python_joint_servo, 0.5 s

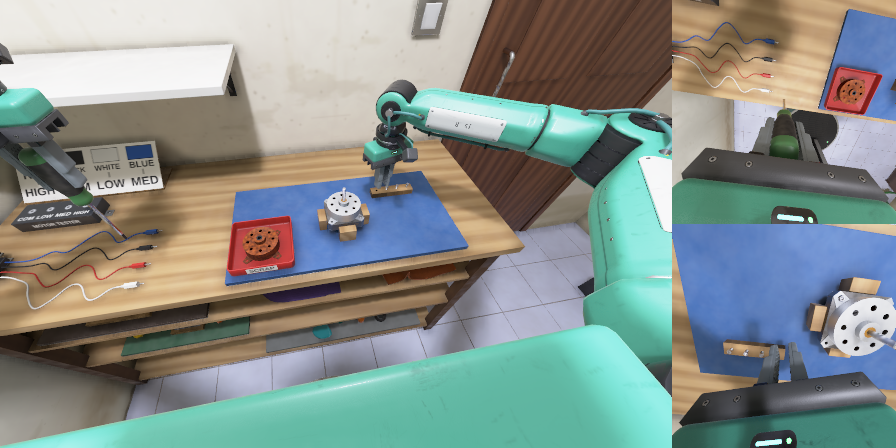R joints 91 43 -92 97 -89 89 -144, 615 -225 110, 0 0 -100, -30 96 0, 15. L joints 109 64 -83 111 -73 109 49, 492 348 302, 0 0 -100, -2 -100 0, 29. Torso joints 560. Base. Head -10 50. Camera 131 -13 547, 63 -11 -77, -17 -98 0
right.servo_j([1.592, 0.759, -1.600, 1.690, -1.558, 1.549, -2.511])
right.gripper.move(0.015)
left.servo_j([1.901, 1.122, -1.448, 1.936, -1.275, 1.905, 0.856])
left.gripper.move(0.029)
torso.move(0.560)
base.move(0.000, 0.000, 0.000)
head.move(-0.175, 0.871)

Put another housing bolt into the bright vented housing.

right.servo_j([1.546, 0.747, -1.614, 1.519, -1.594, 1.507, -2.381])
left.gripper.move(0.000)
